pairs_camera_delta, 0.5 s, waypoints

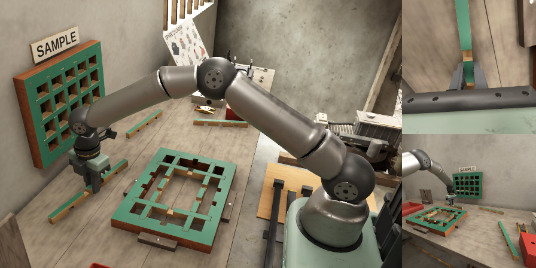R -318 156 980, -7 85 53, 87 31 -38, 15. Camera 690, 7 -84 -53

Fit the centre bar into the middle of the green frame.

position x=+32 y=-40 z=-26 grip=-15
